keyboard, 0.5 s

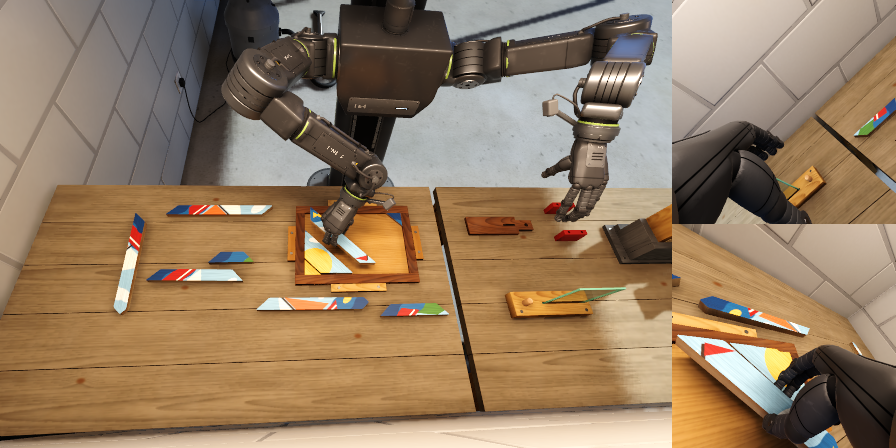R 60 775 388, -1 100 0, -67 0 -74, 24, tips 13 20 105, 20 56 105, 5 56 105, -8 35 47, -18 35 43. L 457 515 363, 0 100 0, -1 0 100, 81, tips 13 10 103, 18 -89 104, 3 -90 105, -11 -90 102, -24 -88 86. Base. Camera 826, 6 87 48, 100 -7 0

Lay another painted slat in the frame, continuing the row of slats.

R> f2 x15 L> a1
